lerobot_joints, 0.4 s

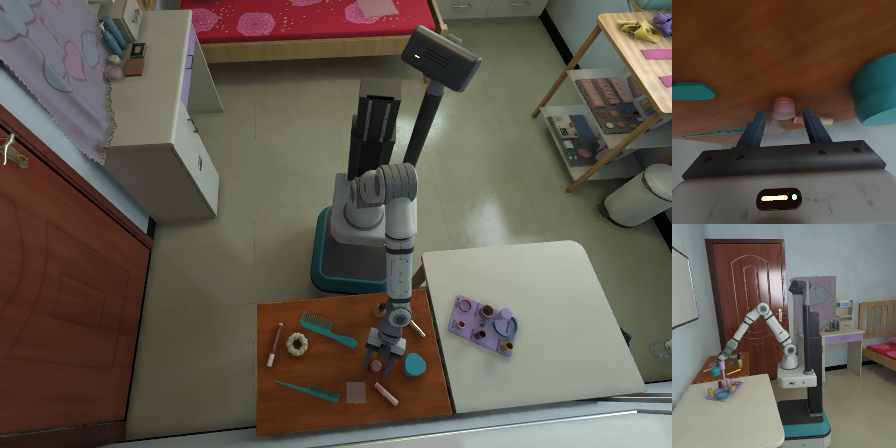R joints -13 23 117 -81 17 -79, 643 68 27, 62 -16 -77, 24 97 -1, 54. Torso joints 311. Base. Camera 739 -78 1194, -44 -2 -90, -9 100 2
{"j1.pos": -13.1, "j2.pos": 23.5, "j3.pos": 117.4, "j4.pos": -80.7, "j5.pos": 17.3, "j6.pos": -78.6, "grip.pos": 49, "t1.pos": 310.7, "forward.pos": 0.0, "left.pos": 0.0, "turn_left.pos": 0.0}

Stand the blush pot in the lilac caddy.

{"j1.pos": -13.1, "j2.pos": 23.5, "j3.pos": 117.5, "j4.pos": -81.1, "j5.pos": 17.3, "j6.pos": -78.1, "grip.pos": 26, "t1.pos": 310.7, "forward.pos": 0.0, "left.pos": 0.0, "turn_left.pos": 0.0}
